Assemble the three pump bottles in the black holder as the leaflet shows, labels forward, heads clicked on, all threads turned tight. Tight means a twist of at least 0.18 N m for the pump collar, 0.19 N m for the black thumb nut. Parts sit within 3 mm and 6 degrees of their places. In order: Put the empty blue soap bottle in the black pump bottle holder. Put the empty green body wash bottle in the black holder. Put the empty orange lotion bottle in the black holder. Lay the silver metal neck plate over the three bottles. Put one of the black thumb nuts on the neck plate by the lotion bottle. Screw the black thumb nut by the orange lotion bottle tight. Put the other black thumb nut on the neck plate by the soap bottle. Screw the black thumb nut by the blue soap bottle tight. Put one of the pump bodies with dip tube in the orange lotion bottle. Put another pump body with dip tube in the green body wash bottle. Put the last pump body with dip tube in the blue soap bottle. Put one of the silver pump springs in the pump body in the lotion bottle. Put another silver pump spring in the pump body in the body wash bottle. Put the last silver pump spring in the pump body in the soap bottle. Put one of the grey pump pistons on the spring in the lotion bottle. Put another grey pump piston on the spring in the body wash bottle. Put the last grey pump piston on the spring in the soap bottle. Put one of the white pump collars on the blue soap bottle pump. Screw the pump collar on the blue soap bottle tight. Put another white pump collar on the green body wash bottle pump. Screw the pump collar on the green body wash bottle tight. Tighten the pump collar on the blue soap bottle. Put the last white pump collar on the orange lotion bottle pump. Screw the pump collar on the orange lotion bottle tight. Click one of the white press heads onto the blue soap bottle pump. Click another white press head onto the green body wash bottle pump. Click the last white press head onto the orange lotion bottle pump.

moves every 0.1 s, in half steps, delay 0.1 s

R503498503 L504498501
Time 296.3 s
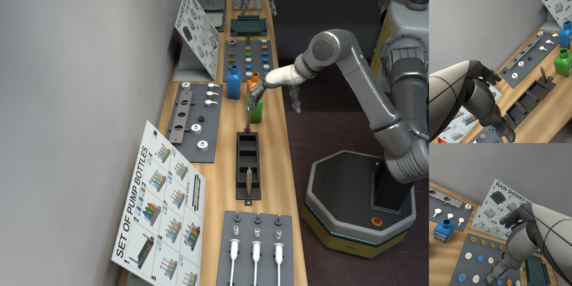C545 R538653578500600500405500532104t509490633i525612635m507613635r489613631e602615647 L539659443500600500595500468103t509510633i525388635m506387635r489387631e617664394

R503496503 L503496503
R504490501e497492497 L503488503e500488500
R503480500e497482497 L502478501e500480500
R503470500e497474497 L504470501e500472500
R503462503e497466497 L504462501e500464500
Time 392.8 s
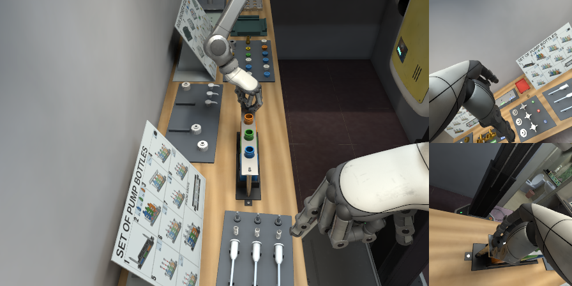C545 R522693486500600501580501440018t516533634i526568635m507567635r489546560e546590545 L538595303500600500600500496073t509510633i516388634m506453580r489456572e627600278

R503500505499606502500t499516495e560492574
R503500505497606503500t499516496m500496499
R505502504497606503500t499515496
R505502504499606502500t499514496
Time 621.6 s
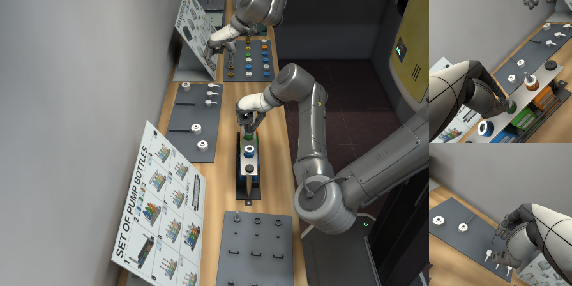C545 R500671516500600500400500504033t515526634i526575635m507575635r489544571e576577574 L521686451496600502595505470000t517462634i517441636m507451568r489454561e554657356

Lt500501500i500499500
hold
Lt500501500i500499500
Lt500501500i500499500
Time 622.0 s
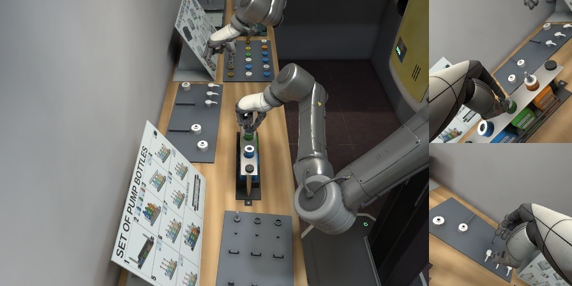C545 R500671515500600500400500504033t515526634i526575635m507575635r489544571e576577574 L521686451496600502595505470002t516463634i517439636m507451568r489454561e554657356

Lt499503500i499497500
Lt499506500i499492500m500501503r500501503
Lt499507500i499491500m500501504r500501506
Lt499504500m500502508r500501506
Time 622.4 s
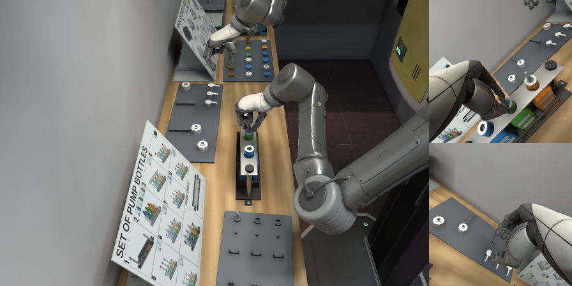C545 R500671515500600500400500504033t515526634i526575635m507575635r489544571e576577574 L521686451496600502595504470006t516466634i517436636m507451568r489454561e554657356

Lt500501500m500501504r500501506
Lm500502505r500501505
Lm500501504
hold
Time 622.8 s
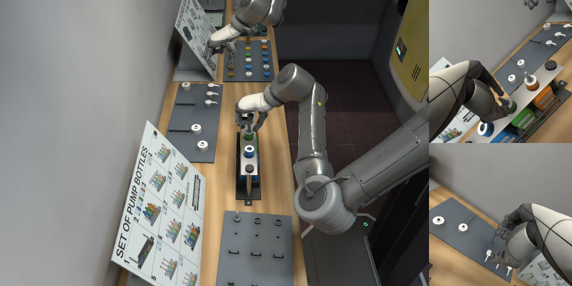C545 R500671515500600500400500504033t515526634i526575635m507575635r489544571e576577574 L521686451496600502595504470012t515470634i516429636m507454576r489456570e554657356

hold
Lm500499502
hold
L503498497
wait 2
L499492483t500501500i500499500
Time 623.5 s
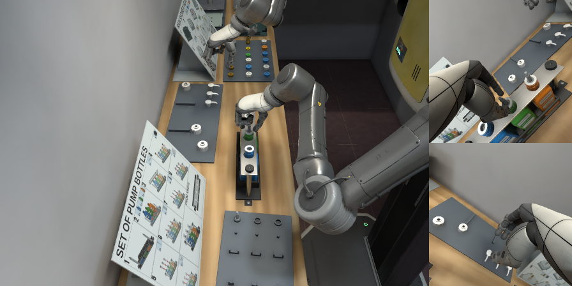C545 R500671515500600500400500504033t515526634i526575635m507575635r489544571e576577574 L521686451496600502595505470012t515470634i516429636m507453580r489456571e554657356

L496484465
L489484438500500497500e501480443
L484488413e508474420
L482492401e519472409
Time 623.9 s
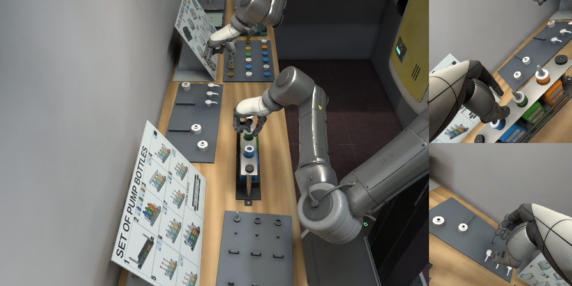C545 R500671516500600499400500504033t515526634i526575635m507575635r489544571e576577574 L518684439497600502595503470013t515471634i516428636m507453580r489456571e555654344

L480496399498500499500
L482504401
L482514404498500499500
L482528406498500499500
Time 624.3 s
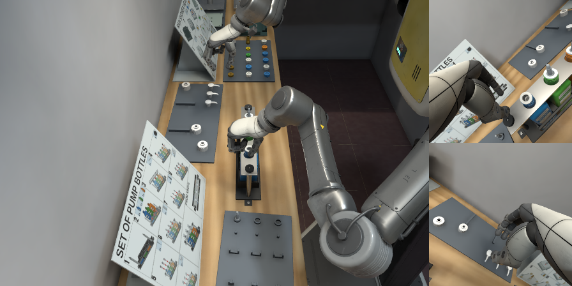C545 R500671515500600500400500504033t515526634i526575635m507575635r489544571e576577574 L514685417498600501595502470013t515471634i517428636m507453580r489456571e563648324

L483542412498500499500e543476431
L485560425498500499500
L488574437
L491580448500500500500
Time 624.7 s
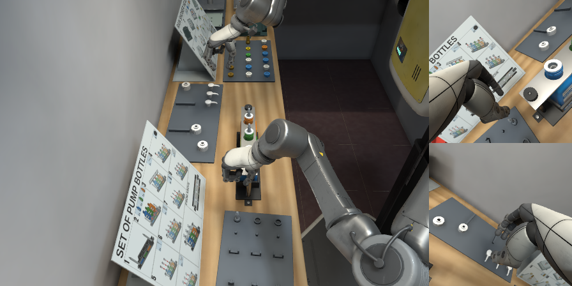C545 R500671515500600500400500504033t515526634i526575635m507575635r489544571e576577574 L510695402499600500595501470013t515471634i517428636m507453580r489456571e570646314

L493580455500500500500
L496566471
L500544484
L502520494
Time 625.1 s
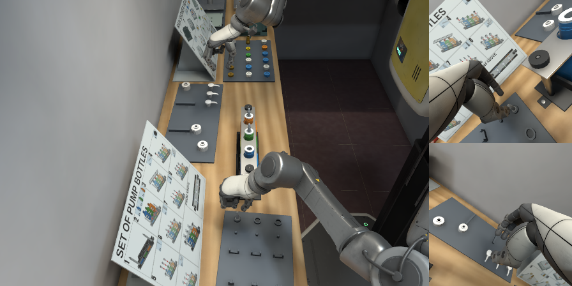C545 R500671515500600500400500504033t515526634i526575635m507575635r489544571e576577574 L508711394500600500595500470013t515471634i516428636m507453580r489456571e579649311

hold
L501498498500500500500
hold
hold
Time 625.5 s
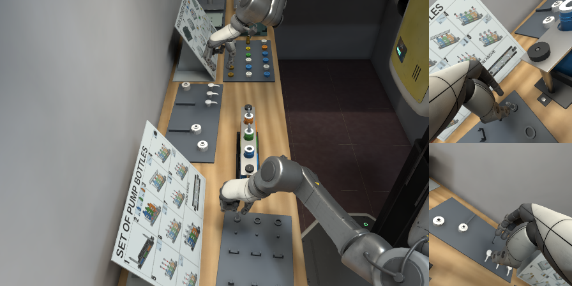C545 R500671515500600500400500504033t515526634i526575635m507575635r489544571e576577574 L508712394500600500595500470013t515471634i517428636m507453580r489456571e580650311

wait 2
L502498501
hold
L502500501
hold
L503498500
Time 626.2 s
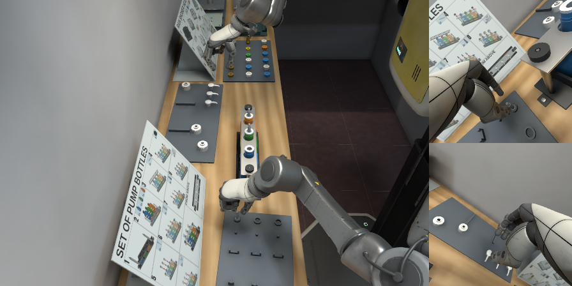C545 R500671515500600500400500504033t515526634i526575635m507575635r489544571e576577574 L508713394500600500595500470013t515471634i517428636m507453580r489456571e579650311

hold
L503506500
L504520498
L504528498e501508508
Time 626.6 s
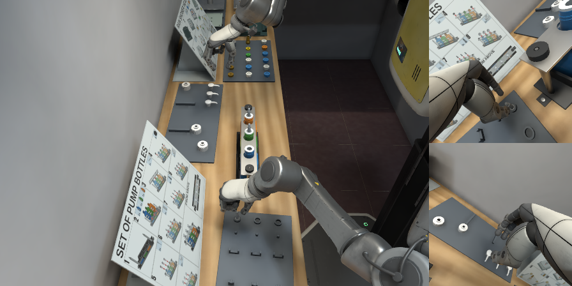C545 R500671515500600500400500504033t515526634i526575635m507575635r489544571e576577574 L508714394500600500595500470013t515471634i517428636m507453580r489456571e580651311

L503530500
L501522498
L503512500
hold
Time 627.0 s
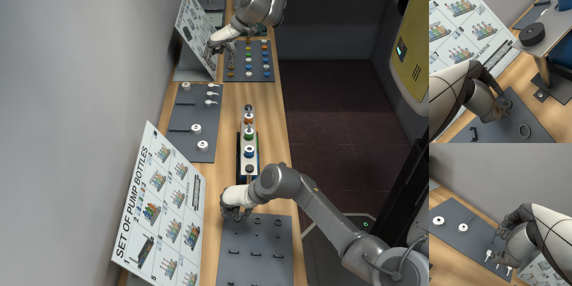C545 R500671515500600500400500504033t515526634i526575635m507575635r489544571e576577574 L509720394500600500595500470013t515471634i516428636m507453580r489456571e581653313

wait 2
Lt501496500i500505500
Lt501495500i500507500
Lt501495500
Lt501496500i501507499
